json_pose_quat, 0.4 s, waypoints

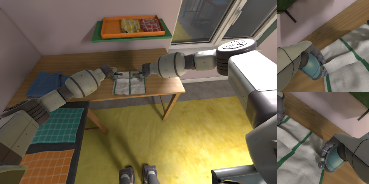R 776 -103 33, 5 1 -100, 100 1 5, 22, tips 21 37 153, 30 79 154, 6 79 154. L 792 138 32, 6 0 -100, -100 1 -6, 19, tips 21 -38 153, 30 -78 155, 6 -78 155. Base. Head -6 54. Camera 113 -7 749, 58 -6 -81, -10 -100 0
{"right": {"position": [0.776, -0.103, 0.033], "rotation": [0.015, 0.703, 0.711, 0.019], "gripper": 0.022, "thumb": [0.021, 0.037, 0.153], "index": [0.030, 0.079, 0.154], "middle": [0.006, 0.079, 0.154]}, "left": {"position": [0.792, 0.138, 0.032], "rotation": [0.019, -0.703, 0.711, -0.021], "gripper": 0.019, "thumb": [0.021, -0.038, 0.153], "index": [0.030, -0.078, 0.155], "middle": [0.006, -0.078, 0.155]}, "base": [0.000, 0.000, 0.000], "head": [-0.099, 0.951]}

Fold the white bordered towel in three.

{"right": {"position": [0.775, -0.103, 0.033], "gripper": 0.035, "thumb": [0.021, 0.030, 0.153], "index": [0.030, 0.086, 0.155], "middle": [0.006, 0.086, 0.155]}, "left": {"gripper": 0.032, "thumb": [0.021, -0.032, 0.154], "index": [0.030, -0.084, 0.155], "middle": [0.006, -0.085, 0.155]}, "head": [-0.097, 0.951]}
